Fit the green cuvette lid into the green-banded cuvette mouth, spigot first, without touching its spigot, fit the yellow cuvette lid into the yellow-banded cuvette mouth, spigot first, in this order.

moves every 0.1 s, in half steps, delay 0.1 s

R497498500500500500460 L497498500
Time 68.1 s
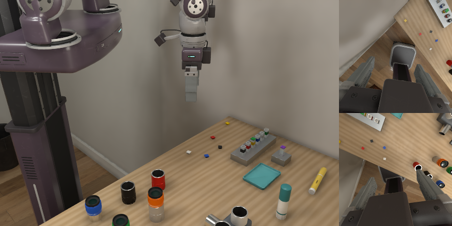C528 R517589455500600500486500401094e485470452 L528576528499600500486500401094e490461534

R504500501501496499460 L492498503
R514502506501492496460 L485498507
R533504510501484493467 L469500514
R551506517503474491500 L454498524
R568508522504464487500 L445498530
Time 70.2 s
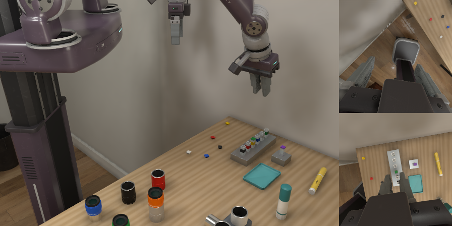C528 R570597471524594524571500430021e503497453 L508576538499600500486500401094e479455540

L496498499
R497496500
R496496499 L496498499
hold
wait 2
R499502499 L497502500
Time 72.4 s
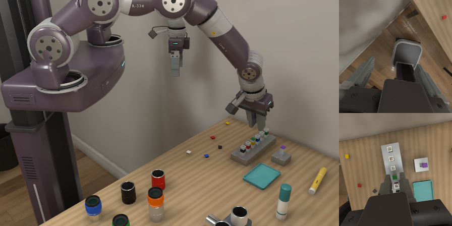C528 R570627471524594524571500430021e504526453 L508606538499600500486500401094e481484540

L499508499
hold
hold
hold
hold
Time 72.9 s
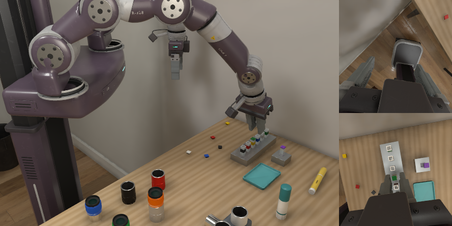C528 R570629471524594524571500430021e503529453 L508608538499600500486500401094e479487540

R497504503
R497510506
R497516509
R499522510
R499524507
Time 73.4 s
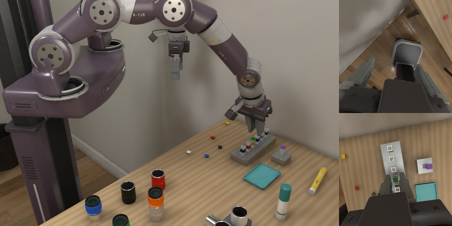C528 R570633473524594524571500430021e504532454 L508608538499600500486500401094e479487540

R496520504
R497512503
R499506501
R499502499
hold
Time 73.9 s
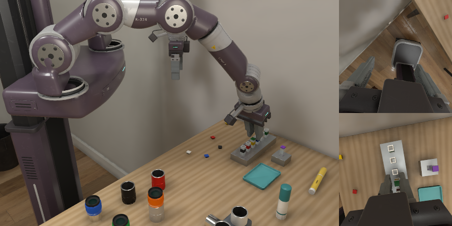C528 R570637474524594524571500430021e505535454 L508608538499600500486500401094e479487540

hold
hold
R497500500500500500497
R497500500500500500496
R499498499
R499498499501500499497
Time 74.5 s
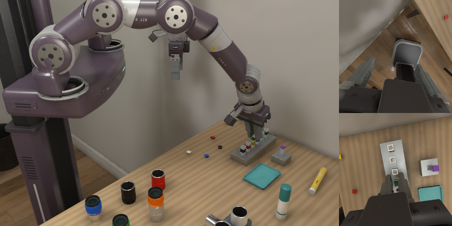C528 R570637474524594524571500430017e505535454 L508608538499600500486500401094e479487540

hold
R497498500500498500497
hold
R499498499500500500500
R499498499
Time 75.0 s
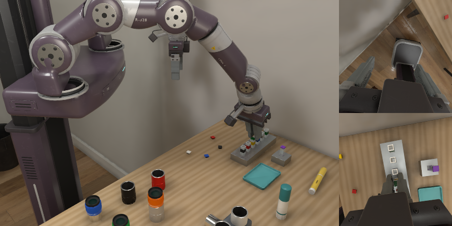C528 R570637474524594524572500430013e505535454 L508608538499600500486500401094e479487540

hold
R497498500500500500496
R497498500500500500509
hold
hold
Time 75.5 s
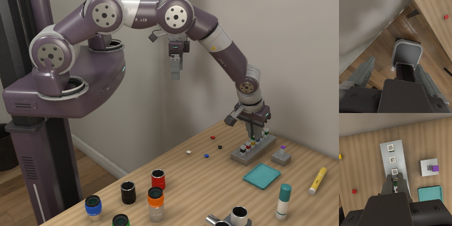C528 R570637474524594524572500430013e505535454 L508608538499600500486500401094e479487540

hold
R499496499
R499492499
R497488500
R497488500
R500488500
R500488500
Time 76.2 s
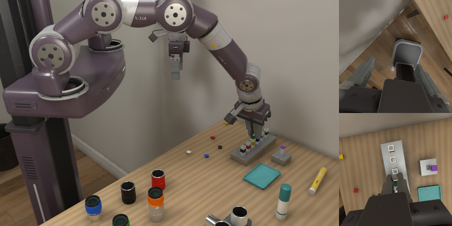C528 R570635474524594524572500430013e504534454 L508608538499600500486500401094e479487540

hold
hold
hold
R501492504500500500505
R509488511
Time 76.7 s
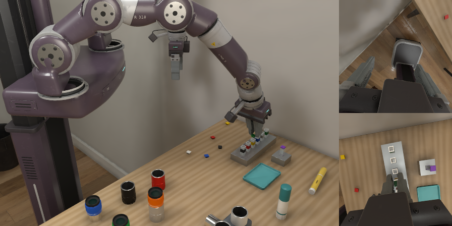C528 R570634474524594524572500430013e504533454 L508608538499600500486500401094e479487540

R526490525
R540492539
R546494548501500499505
R546496545
R537500539
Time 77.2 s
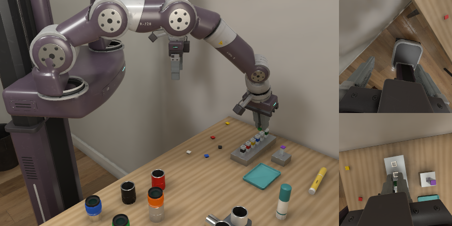C528 R578632482523594524572500430012e507539459 L508608538499600500486500401094e479487540

R529504531500502497500
R517508517
R504510504
hold
hold
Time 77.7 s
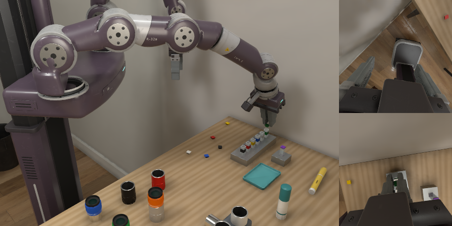C528 R585634489524594524571500430012e509550462 L508608538499600500486500401094e479487540

hold
R497502500
R497506500
R496506499
R496504499
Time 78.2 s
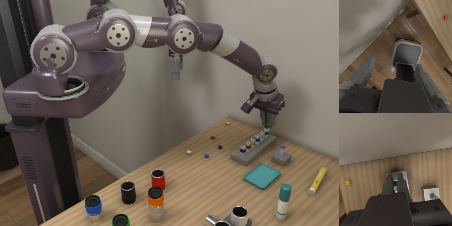C528 R584635489524594524571500430012e509550462 L508608538499600500486500401094e479487540

hold
R499500499
R499502499
hold
R497502500
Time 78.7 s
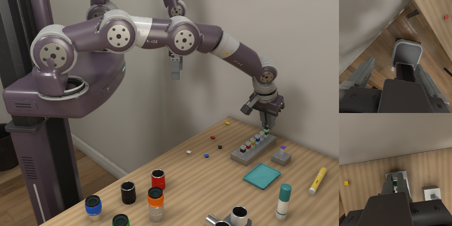C528 R584636489524594524571500430012e509551462 L508608538499600500486500401094e479487540

R497502500
R497502500
R497504497
R499498499
R497498500
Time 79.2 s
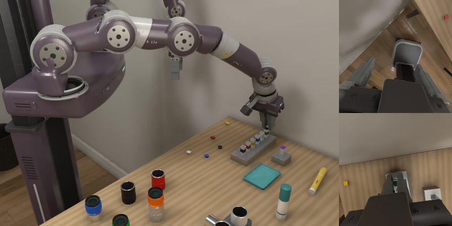C528 R584637489524594524571500430012e509552462 L508608538499600500486500401094e479487540

hold
hold
hold
hold
R497498497
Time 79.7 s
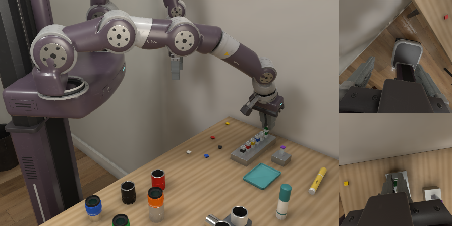C528 R584637489525594524571500430012e509552462 L508608538499600500486500401094e479487540

R497500497500500500510
R499500499500500500509
hold
hold
R496498499
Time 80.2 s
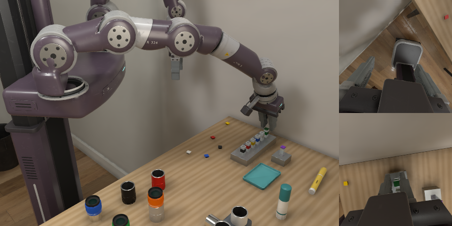C528 R584637489524594524571500430021e509552462 L508608538499600500486500401094e479487540

R496496499
R497490500
R497482500
R494476503
R478478523497500503500
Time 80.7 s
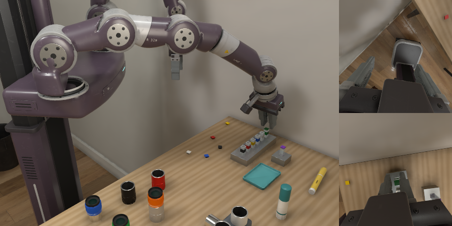C528 R584635489525594524571500430021e509550462 L508608538499600500486500401094e479487540

R459484544494502506500
R445496561494504509500
R440508567493506510500
R437520570492504509500
R440526567492504509500
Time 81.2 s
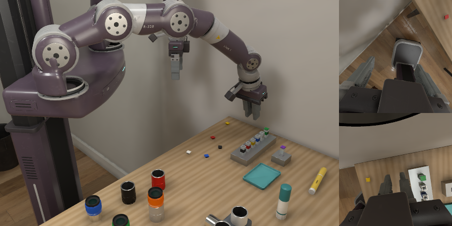C528 R572634503519596518569500427021e505542471 L508608538499600500486500401094e479487540

R444526560493504507500
R452522551494504506500
R461520543496502507500
R471520530497502506500
R485518516
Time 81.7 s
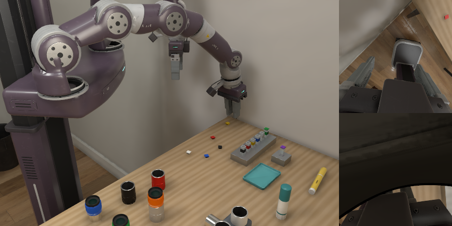C528 R558642518513598511566500425021e500546484 L508608538499600500486500401094e479487540

R492514506
hold
R499500499
hold
hold
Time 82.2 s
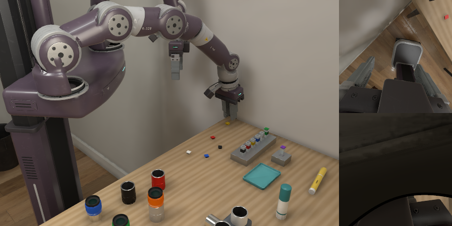C528 R558644519513598511566500425021e500547485 L508608538499600500486500401094e479487540

R497504500
R496510499
R496516499
R496518499
R496514499
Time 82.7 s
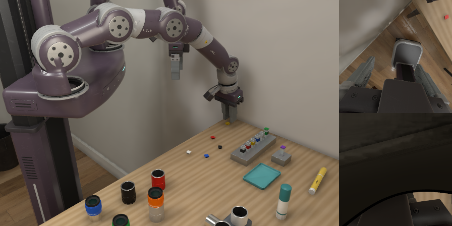C528 R557647519513599511566500425021e500549485 L508608538499600500486500401094e479487540

R499508499
hold
hold
hold
hold
R499498499500500500497
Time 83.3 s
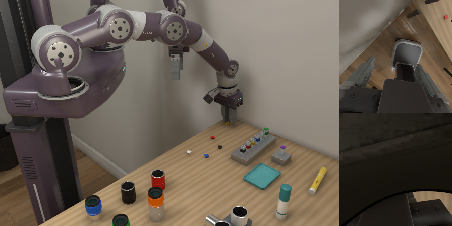C528 R557649519513598512566500425021e500551485 L508608538499600500486500401094e479487540

R499498499500500500496
R497498497500500500497
hold
R497498500500500500497
hold
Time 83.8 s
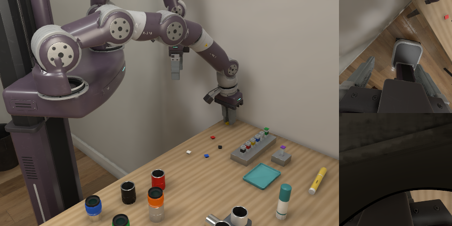C528 R557649519513599511566500425015e500551485 L508608538499600500486500401094e479487540

R499498499500500500497
hold
hold
hold
R499486499501500499496
R499474496
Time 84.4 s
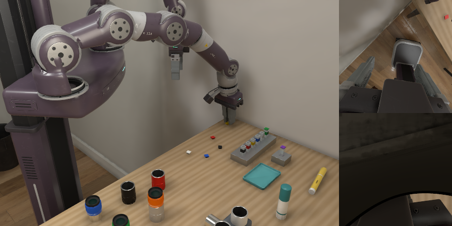C528 R557649519513599511566500425012e500552485 L508608538499600500486500401094e479487540

R503464477
R507460456499498501500
R514462435499496501500
R518466419
R519466412500496500500
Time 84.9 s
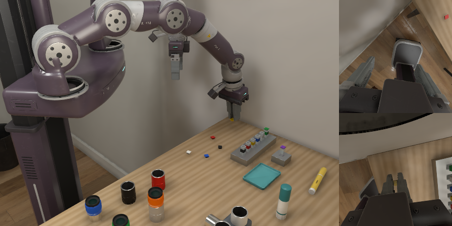C528 R561639506513598512568500426012e502540477 L508608538499600500486500401094e479487540

R519466412
R519474412499496501500
R521480414499496501500
R519486421499496499500
R515494431
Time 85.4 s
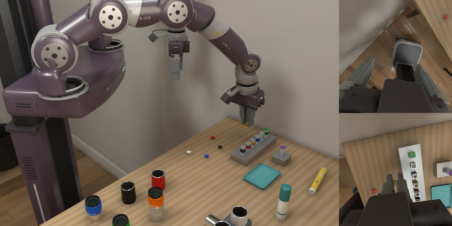C528 R567633485512598513570500429012e505535466 L508608538499600500486500401094e479487540

R511500443500498500500
R508502458
R505508474
R501510490499500499500
R499508499
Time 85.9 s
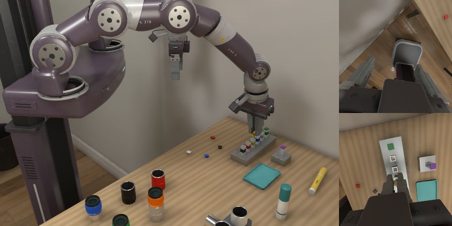C528 R569634473512598513571500430012e506536458 L508608538499600500486500401094e479487540

hold
hold
hold
R499500499
R499504499
R499504499
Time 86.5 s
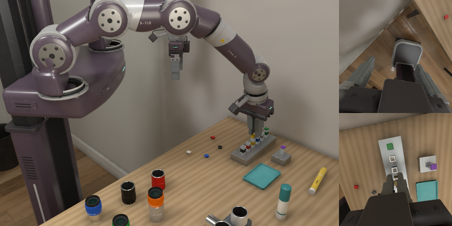C528 R570635474512598512571500430012e507537458 L508608538499600500486500401094e479487540

R497502500
R497502500
R497502500
R499502499
R499502499
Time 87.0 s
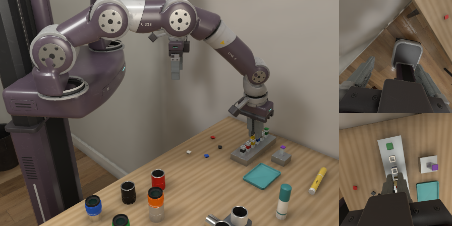C528 R570636474513598512571500430012e507538458 L508608538499600500486500401094e479487540

R497504500
R497504500
R497502500
R499502499
hold
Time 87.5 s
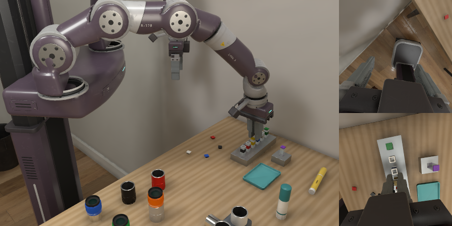C528 R570637474513598512571500430012e507539458 L508608538499600500486500401094e479487540

R497498500
hold
hold
hold
hold
R499498499
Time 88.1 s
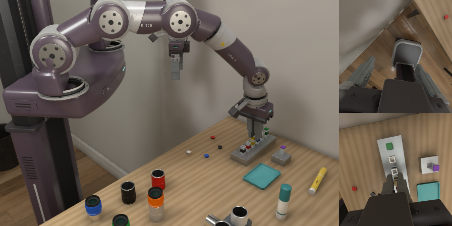C528 R570637474513598512571500430012e507539458 L508608538499600500486500401094e479487540

hold
R499500499
R499500499500500500510
R499500499500500500509
hold
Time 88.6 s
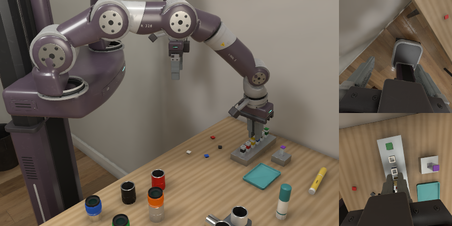C528 R570637473512598512571500430022e507540458 L508608538499600500486500401094e479487540

hold
hold
R497494500
R497488500
R497482500
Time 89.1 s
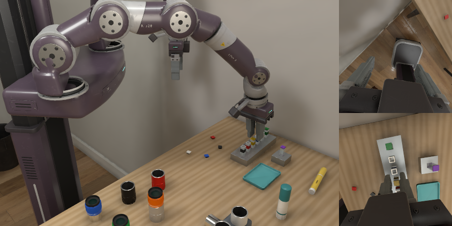C528 R570637474512598512571500430021e507539458 L508608538499600500486500401094e479487540

R494472497500500500539
R490454490
R481446482
R469450472
R463460466
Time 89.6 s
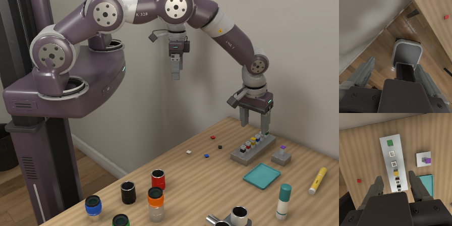C528 R567627471513598512571499430060e505530457 L508608538499600500486500401094e479487540

R467470468
R473480473
R481486482
R487492490
hold
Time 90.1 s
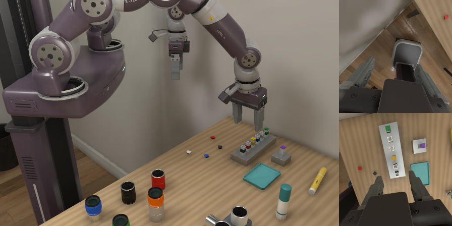C528 R560621464513598512571500430060e500520453 L508608538499600500486500401094e479487540

hold
hold
hold
R499498499
hold
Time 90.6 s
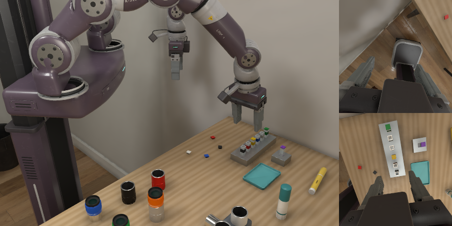C528 R560621464512598512571500430060e499519452 L508608538499600500486500401094e479487540

hold
hold
hold
hold
hold
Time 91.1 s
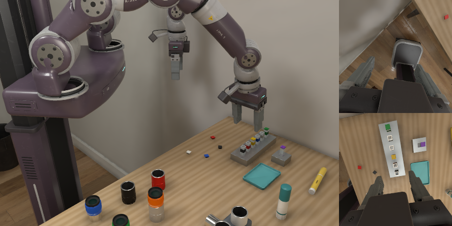C528 R560621464512598512571500430060e499519452 L508608538499600500486500401094e479487540

done
